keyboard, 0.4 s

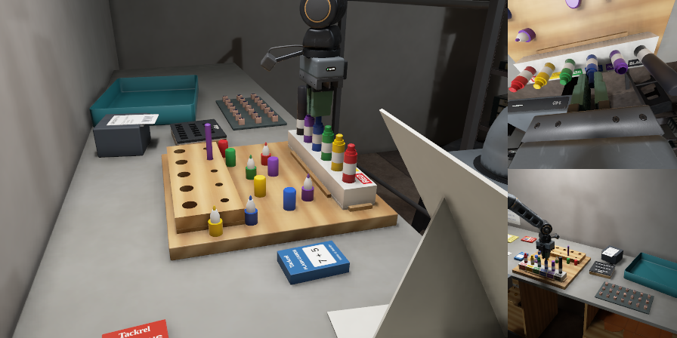R 124 235 792, 0 100 0, -23 0 97, 11. Base. Camera 386, -1 42 91, 100 2 0

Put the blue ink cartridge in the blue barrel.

> f13 x11
